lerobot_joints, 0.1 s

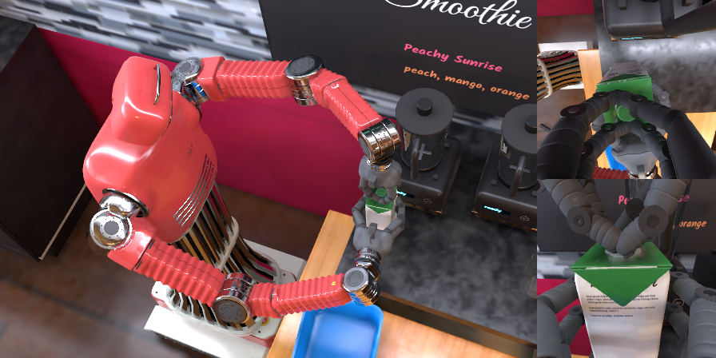R joints 63 3 -27 56 -75 78 -157, 623 91 172, -12 99 -10, 99 12 0, 60, tips 19 -40 146, 18 36 146, -18 36 146, -18 -40 146. L joints 108 9 -78 48 93 -111 -142, 620 86 239, 0 0 -100, 100 -7 0, 0, tips 20 -4 141, 18 -10 149, -18 -1 144, -18 8 147. Torso joints 460. Camera 908 -673 1757, -32 40 -86, 91 39 -15
{"right_j1.pos": 62.7, "right_j2.pos": 2.9, "right_j3.pos": -26.9, "right_j4.pos": 56.5, "right_j5.pos": -74.8, "right_j6.pos": 78.2, "right_j7.pos": -156.8, "right_grip.pos": 47, "right_thumb_x.pos": 18.6, "right_thumb_y.pos": -39.5, "right_thumb_z.pos": 146.4, "right_index_x.pos": 18.4, "right_index_y.pos": 36.1, "right_index_z.pos": 146.1, "right_middle_x.pos": -18.4, "right_middle_y.pos": 36.2, "right_middle_z.pos": 146.1, "right_ring_x.pos": -18.4, "right_ring_y.pos": -39.7, "right_ring_z.pos": 146.1, "left_j1.pos": 108.2, "left_j2.pos": 8.8, "left_j3.pos": -78.2, "left_j4.pos": 48.4, "left_j5.pos": 92.8, "left_j6.pos": -110.7, "left_j7.pos": -142.3, "left_grip.pos": 0, "left_thumb_x.pos": 20.0, "left_thumb_y.pos": -3.9, "left_thumb_z.pos": 141.4, "left_index_x.pos": 18.4, "left_index_y.pos": -9.7, "left_index_z.pos": 148.7, "left_middle_x.pos": -18.4, "left_middle_y.pos": -0.6, "left_middle_z.pos": 143.6, "left_ring_x.pos": -18.4, "left_ring_y.pos": 8.0, "left_ring_z.pos": 147.0, "t1.pos": 460.3}

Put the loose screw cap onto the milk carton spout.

{"right_j1.pos": 62.8, "right_j2.pos": 3.0, "right_j3.pos": -26.9, "right_j4.pos": 56.7, "right_j5.pos": -74.6, "right_j6.pos": 78.3, "right_j7.pos": -156.7, "right_grip.pos": 36, "right_thumb_x.pos": 19.2, "right_thumb_y.pos": -13.7, "right_thumb_z.pos": 141.2, "right_index_x.pos": 16.4, "right_index_y.pos": -2.0, "right_index_z.pos": 133.1, "right_middle_x.pos": -20.4, "right_middle_y.pos": -1.9, "right_middle_z.pos": 133.1, "right_ring_x.pos": -20.4, "right_ring_y.pos": 0.3, "right_ring_z.pos": 134.1, "left_j1.pos": 108.2, "left_j2.pos": 8.8, "left_j3.pos": -78.2, "left_j4.pos": 48.4, "left_j5.pos": 92.8, "left_j6.pos": -110.8, "left_j7.pos": -142.3, "left_grip.pos": 0, "left_thumb_x.pos": 19.0, "left_thumb_y.pos": -3.9, "left_thumb_z.pos": 139.4, "left_index_x.pos": 18.4, "left_index_y.pos": 13.3, "left_index_z.pos": 133.7, "left_middle_x.pos": -18.4, "left_middle_y.pos": 10.4, "left_middle_z.pos": 135.6, "left_ring_x.pos": -18.4, "left_ring_y.pos": -11.0, "left_ring_z.pos": 134.9, "t1.pos": 460.4}
